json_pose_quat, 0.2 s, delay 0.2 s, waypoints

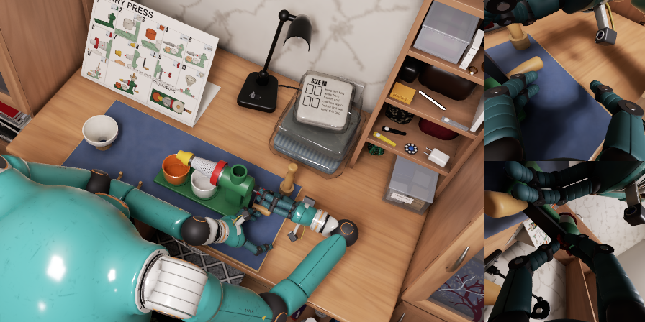R 461 -267 133, -1 100 0, -73 -1 68, 11, tips 0 -16 146, 12 8 147, -12 17 147. L 402 -298 46, 61 -54 -57, -66 -75 0, 80, tips 0 49 145, 12 -48 147, -12 -48 147. Base. Camera -270 -451 1442, 51 18 -84, 45 -89 8
{"right": {"position": [0.461, -0.267, 0.133], "rotation": [0.281, -0.287, 0.647, 0.649], "gripper": 0.011, "thumb": [0.000, -0.016, 0.146], "index": [0.012, 0.008, 0.147], "middle": [-0.012, 0.017, 0.147]}, "left": {"position": [0.402, -0.298, 0.046], "rotation": [0.163, 0.830, -0.314, 0.432], "gripper": 0.080, "thumb": [0.000, 0.049, 0.145], "index": [0.012, -0.048, 0.147], "middle": [-0.012, -0.048, 0.147]}, "base": [0.000, 0.000, 0.000]}

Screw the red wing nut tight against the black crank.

{"right": {"position": [0.461, -0.267, 0.132], "rotation": [-0.036, 0.030, 0.707, 0.705], "gripper": 0.000, "thumb": [0.000, 0.012, 0.131], "index": [0.012, -0.010, 0.137], "middle": [-0.012, -0.007, 0.137]}, "left": {"rotation": [0.162, 0.830, -0.313, 0.433], "thumb": [0.000, 0.050, 0.145]}}
